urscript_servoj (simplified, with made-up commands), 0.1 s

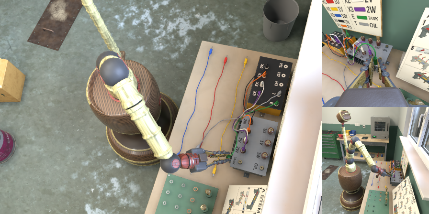R joints 54 22 9 96 64 57 -108, 579 -409 177, 73 26 -62, 27 -96 -8, 12. Torso joints 31. Camera 609 -799 1788, -19 35 -92, 98 9 -17
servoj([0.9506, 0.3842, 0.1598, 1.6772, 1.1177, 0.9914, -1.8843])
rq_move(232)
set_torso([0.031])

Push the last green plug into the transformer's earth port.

servoj([0.9193, 0.3745, 0.2315, 1.7067, 1.4052, 0.9049, -2.1269])
rq_move(255)
